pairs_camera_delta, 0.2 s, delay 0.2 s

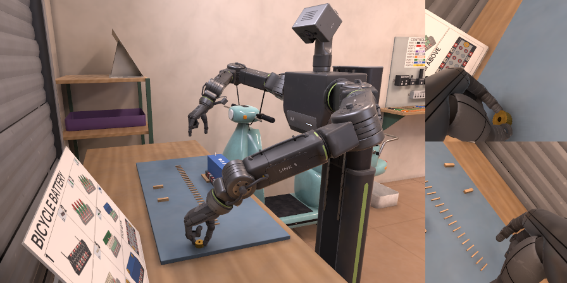R -61 -37 1292, 1 97 25, -81 15 -56, 44, tips 12 1 105, 13 78 105, 5 37 62, -8 34 56, -18 32 50. L -32 246 767, 1 97 25, 98 5 -21, 7, tips 13 -26 104, 13 -53 105, 5 -37 59, -8 -34 53, -18 -33 48. Base. Camera 461, -1 -97 -26

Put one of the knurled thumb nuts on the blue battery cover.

R: position x=+0 y=+0 z=+0 grip=+1 thumb thumb_x=+0 thumb_y=+0 thumb_z=+0 index index_x=+0 index_y=+0 index_z=+0 middle middle_x=+0 middle_y=+0 middle_z=+0 ring ring_x=+0 ring_y=+0 ring_z=+0 little little_x=+0 little_y=+0 little_z=+0 | L: position x=+16 y=-55 z=+37 rotation rx=+0.2 ry=+5.5 rz=+1.3 grip=-7 thumb thumb_x=+2 thumb_y=-19 thumb_z=-6 index index_x=+3 index_y=+18 index_z=-7 middle middle_x=+0 middle_y=+0 middle_z=-3 ring ring_x=+0 ring_y=+0 ring_z=-2 little little_x=+0 little_y=+0 little_z=-2 | base forward=+0 left=+0 turn_left=+0.0
